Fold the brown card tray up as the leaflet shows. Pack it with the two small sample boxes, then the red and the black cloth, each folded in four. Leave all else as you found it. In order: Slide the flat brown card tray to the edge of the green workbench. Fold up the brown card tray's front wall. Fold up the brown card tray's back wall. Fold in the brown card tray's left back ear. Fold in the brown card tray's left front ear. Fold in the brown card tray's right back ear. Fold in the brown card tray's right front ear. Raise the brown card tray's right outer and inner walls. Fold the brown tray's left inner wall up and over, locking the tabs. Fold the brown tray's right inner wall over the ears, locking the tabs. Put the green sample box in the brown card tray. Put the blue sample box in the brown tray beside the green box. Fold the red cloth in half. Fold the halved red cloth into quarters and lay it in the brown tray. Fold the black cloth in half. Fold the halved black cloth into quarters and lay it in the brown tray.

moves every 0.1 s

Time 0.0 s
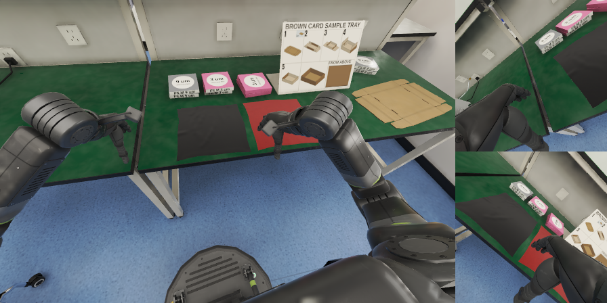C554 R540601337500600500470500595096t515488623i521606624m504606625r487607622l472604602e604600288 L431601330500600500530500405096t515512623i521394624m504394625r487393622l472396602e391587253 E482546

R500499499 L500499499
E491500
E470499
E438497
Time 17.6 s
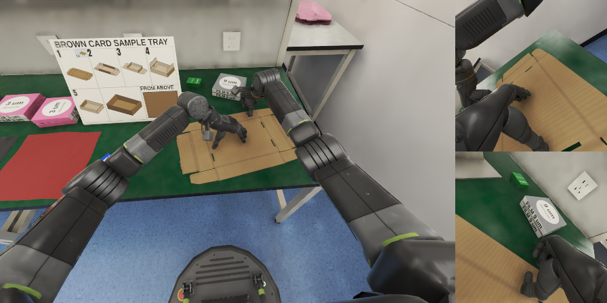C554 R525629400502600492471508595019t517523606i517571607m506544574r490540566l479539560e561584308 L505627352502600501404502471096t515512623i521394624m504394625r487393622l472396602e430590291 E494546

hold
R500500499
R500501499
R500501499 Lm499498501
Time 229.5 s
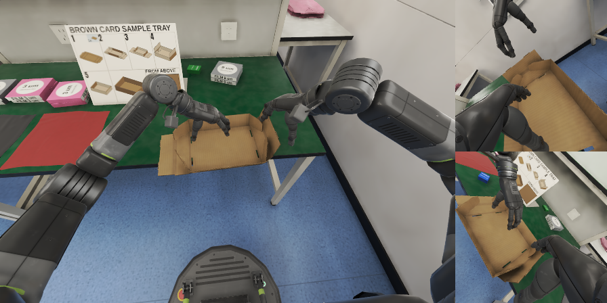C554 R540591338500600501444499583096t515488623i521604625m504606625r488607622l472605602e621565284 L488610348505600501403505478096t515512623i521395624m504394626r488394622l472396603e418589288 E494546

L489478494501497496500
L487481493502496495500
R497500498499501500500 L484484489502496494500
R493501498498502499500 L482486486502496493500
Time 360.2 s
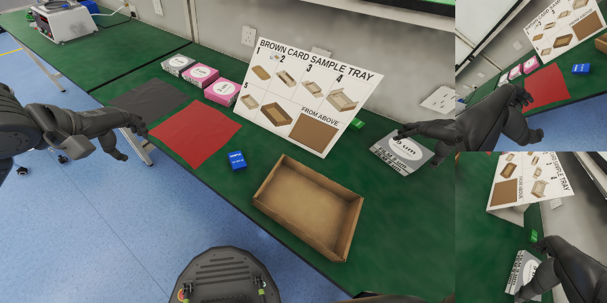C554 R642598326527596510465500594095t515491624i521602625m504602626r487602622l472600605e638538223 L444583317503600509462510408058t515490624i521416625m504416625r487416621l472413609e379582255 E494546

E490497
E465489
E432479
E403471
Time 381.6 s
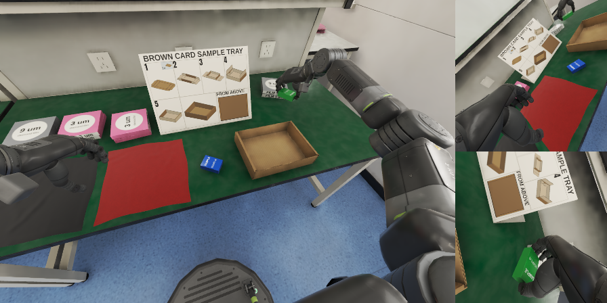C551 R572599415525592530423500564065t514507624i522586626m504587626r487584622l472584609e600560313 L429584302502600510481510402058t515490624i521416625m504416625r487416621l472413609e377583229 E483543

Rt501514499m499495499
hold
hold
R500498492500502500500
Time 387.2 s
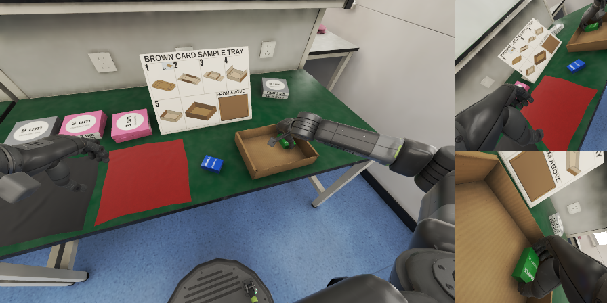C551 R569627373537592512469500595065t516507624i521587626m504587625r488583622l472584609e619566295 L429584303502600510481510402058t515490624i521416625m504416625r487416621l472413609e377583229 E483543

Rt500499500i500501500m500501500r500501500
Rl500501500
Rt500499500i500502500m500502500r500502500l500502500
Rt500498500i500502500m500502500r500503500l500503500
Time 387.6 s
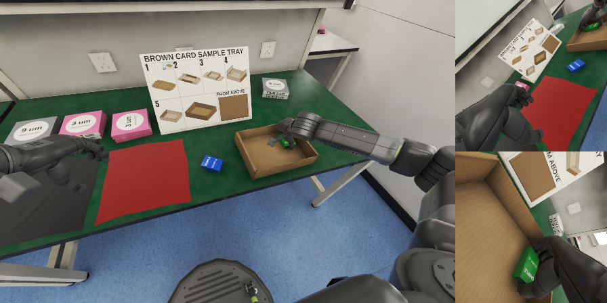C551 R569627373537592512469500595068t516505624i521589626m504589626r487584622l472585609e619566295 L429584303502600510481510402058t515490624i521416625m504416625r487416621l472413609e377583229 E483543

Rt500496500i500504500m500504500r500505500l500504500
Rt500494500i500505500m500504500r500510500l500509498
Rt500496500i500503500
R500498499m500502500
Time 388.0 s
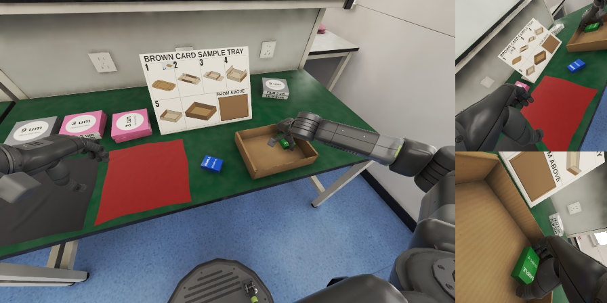C551 R569627373537592512469500595078t516500624i521594626m504593626r487593622l472594608e619566295 L429584303502600510481510402058t515490624i521416625m504416625r487416621l472413609e377583229 E483543

Rr500501500
hold
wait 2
R499491498
R499483497
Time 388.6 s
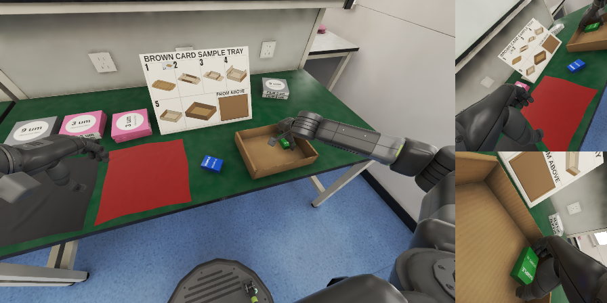C551 R569625372537592512469500595079t515499624i521593626m504594626r487595622l472595607e619565295 L429584303502600510481510402058t515490624i521416625m504416625r487416621l472413609e377583229 E483543

R496473496500501501500
R492467495499501502500
R486463494499502504500
R481463493498503505500
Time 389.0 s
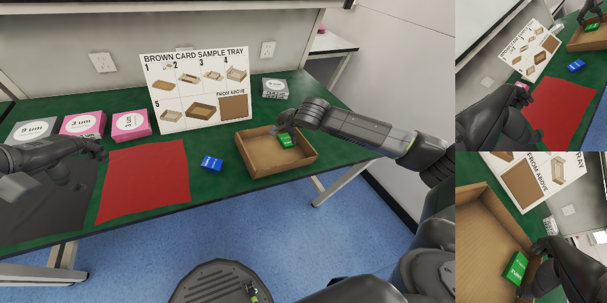C551 R565613371534594511471500596079t515499624i521593626m504594626r487595622l472595607e620563295 L429584303502600510481510402058t515490624i521416625m504416625r487416621l472413609e377583229 E483543

R476471491498504506500
R474481490498505507500
R473491489499507507500
R472496489500508507500
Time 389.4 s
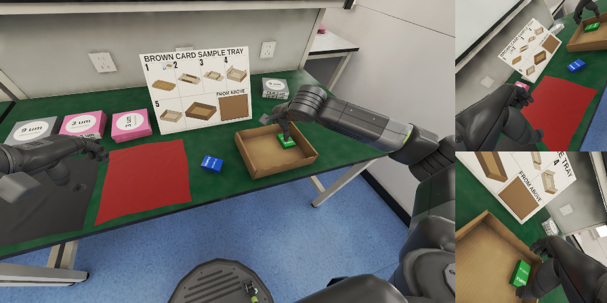C551 R555606367526596506479499598079t515499624i521593626m504594626r487595622l472595607e617563299 L429584303502600510481510402058t515490624i521416625m504416625r487416621l472413609e377583229 E483543

R470498489500509507500e486505514
R468499487500509507500
R466499487500509507500
R464499486500509507500t500501500i500501500r500499500
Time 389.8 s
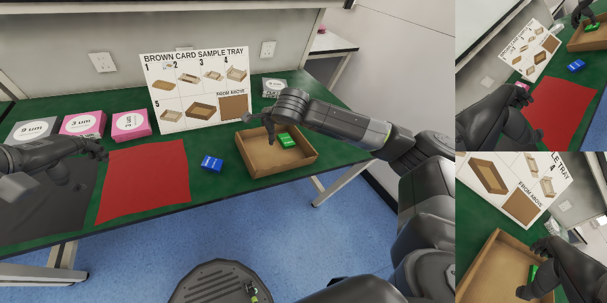C551 R542607362517599504491498600079t515499624i521593626m504594626r487594622l472595607e611565304 L429584303502600510481510402058t515490624i521416625m504416625r487416621l472413609e377583229 E483543

R464499486500509507500i500500499
R463498485500509508500
R463498485500509508500i500499500
R463499484500509507500e472508516
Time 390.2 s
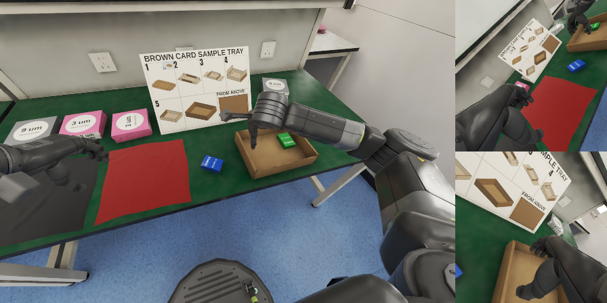C551 R527606357507600502504497600078t516500624i521593625m504594626r487594622l472595607e601570310 L429584303502600510481510402058t515490624i521416625m504416625r487416621l472413609e378583229 E483543

R464500484499509507500
R465499485499509507500
R466499485500509507500
R467499485500509507500t499501500
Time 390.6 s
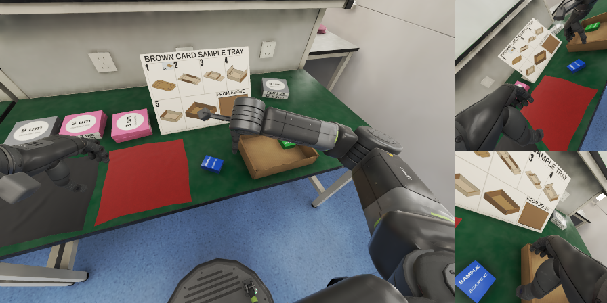C551 R513607351498600502516499599078t516500624i521593625m504594626r487594622l472595607e589574316 L429584303502600510481510402058t515490624i521416625m504416625r487416621l472413609e378583229 E483543

R466501484500508506500m500499500
R466504484500507504500m500500499r500499500l500499500
R466511483501506503500t500501500i500499500m500499500e464511507
R467518484501506502500m500499500e466512504
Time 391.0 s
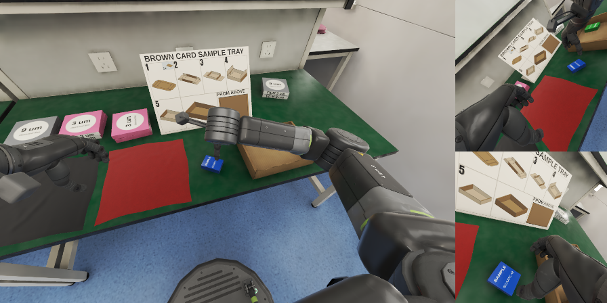C551 R500609345492600503526500597077t515501624i521592625m504593625r487593622l472593607e576578319 L429584303502600510481510402058t515490624i521416625m504416625r487416621l472413609e378583229 E483543

R476523488500506502500l501499501
R486525493500504501500
R495525497500503501500
R499521499l500501500
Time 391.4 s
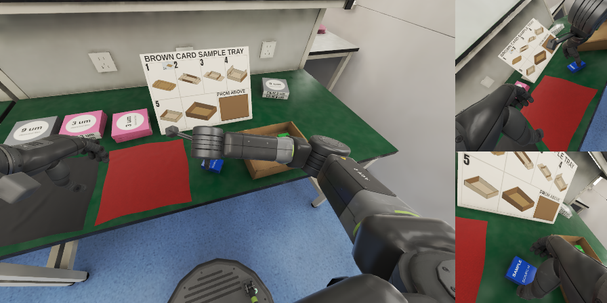C551 R494619342491600503531500595076t515501624i521592625m504592625r487593622l473593608e569584318 L429584303502600510481510402058t515490624i521416625m504416625r487416621l472413609e378583229 E483543

R501512499
R501504499
hold
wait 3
R502499500
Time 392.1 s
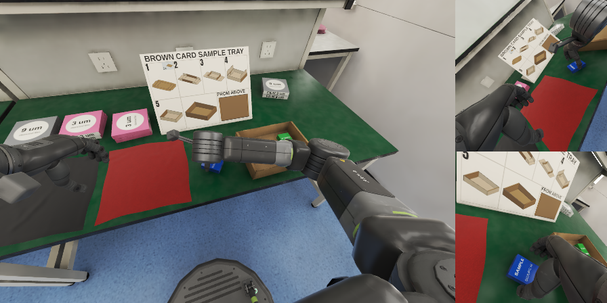C551 R494622342491600503531500595076t515502624i521592625m504592625r487593622l473593608e569586317 L429584303502600510481510402058t515490624i521416625m504416625r487416621l472413609e378583229 E483543

hold
hold
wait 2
R501502499
R501504499
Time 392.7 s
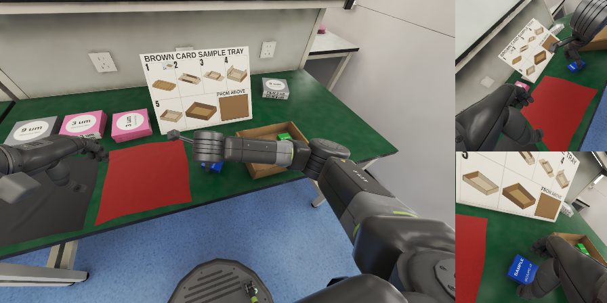C551 R494622342491600503531500595076t515502624i521592625m504592625r487593622l473593608e569586317 L429584303502600510481510402058t515490624i521416625m504416625r487416621l472413609e378583229 E483543

R501506499
R501505500
R501505500500499500500
R501505499
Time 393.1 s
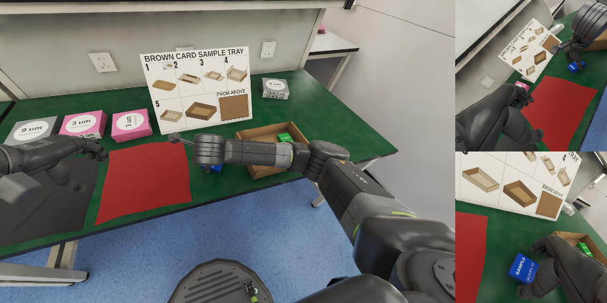C551 R494624342491600503531500595076t515502624i521592625m504592625r487593622l473593608e570587316 L429584303502600510481510402058t515490624i521416625m504416625r487416621l472413609e378583229 E483543

R501506499
R500506499
R500505500
R501505500
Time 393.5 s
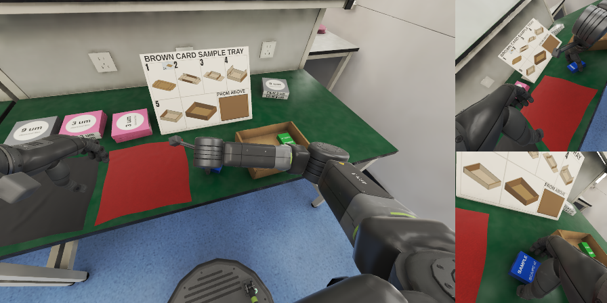C551 R494627342491600503530500595076t515502624i521592625m504592625r487593622l473593608e570588316 L429584303502600510481510402058t515490624i521416625m504416625r487416621l472413609e378583229 E483543

R501503499
R501501499
hold
hold
Rt500505500i500496500m500496500r500496500l500496501
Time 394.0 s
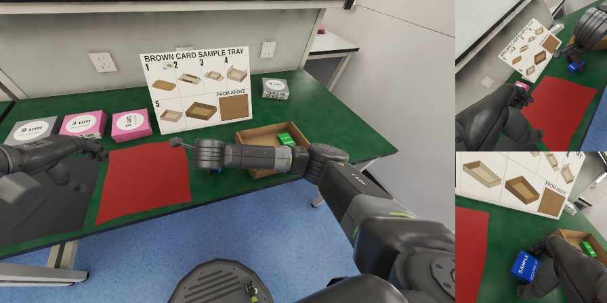C551 R494628342491600503530500595075t515502624i521592625m504592625r487593622l473593608e570588316 L429584303502600510481510402058t515490624i521416625m504416625r487416621l472413609e378583229 E483543

Rt500511500i500490500m500490500r500490500l500490501
Rt500512500i500488500m500488500r500488500l499487501
Rt500512500i500488500m500488500r500488500
Rt500511500i500488500m500488500r500488500l500491499
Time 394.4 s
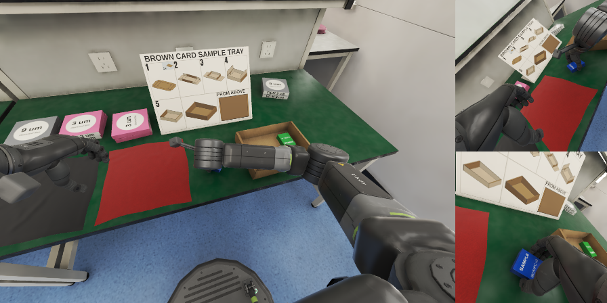C551 R494628342491600503530500595048t515515624i521578626m504578625r487578622l472578609e570588316 L429584303502600510481510402058t515490624i521416625m504416625r487416621l472413609e378583229 E483543

Rt500509500i500495500m500495500r500495500l500496500
Rt500501500i500499500m500501500r500499500l500497500
Rt500507499i500498499m500501499r500499500
Rt500513498i499494499m500498499
Rt500514498i499493499m500496499r500498499
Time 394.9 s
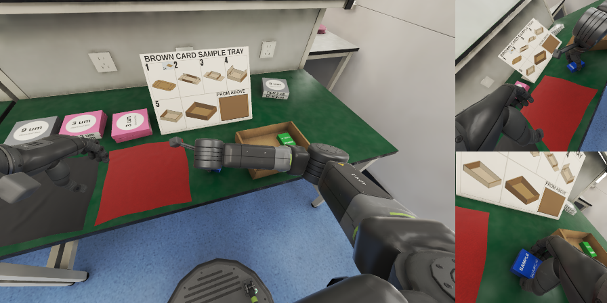C551 R494628342491600503530500595046t515516624i521577625m504577625r487576622l472574609e570588316 L429584303502600510481510402058t515490624i521416625m504416625r487416621l472413609e378583229 E483543

Rt500515498i500490499m500494499l500499500
Rl500497500
hold
hold
R501491499
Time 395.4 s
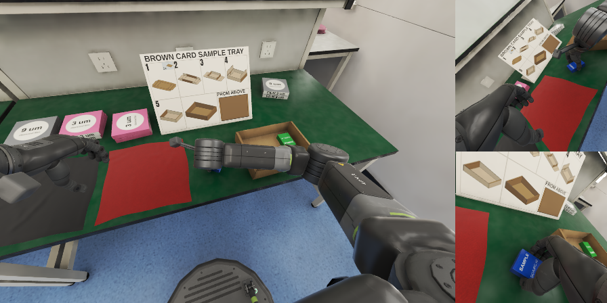C551 R494628342491600503530500595045t515516625i521576626m504576625r487576621l472571609e570588316 L429584303502600510481510402058t515490624i521416625m504416625r487416621l472413609e378583229 E483543

R501481499e499491505
R501471500e498486507
R502468500e499485508
R504470500500495500500
